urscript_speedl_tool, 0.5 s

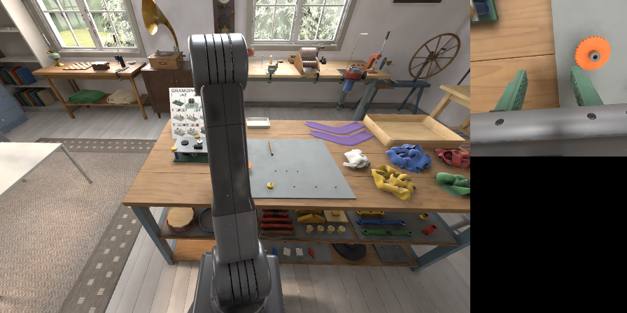R -19 558 651, 0 100 0, 100 0 -3, 54. Base. Head 3 41. Camera 679, 0 66 75, 100 0 0

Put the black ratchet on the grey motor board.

speedl(in_tool([0.107, -0.201, -0.009, 0.00, 0.00, 0.00]), a=5)
rq_move(130)
set_base([0.000, 0.000, 0.000])
set_head([0.00, 0.00])
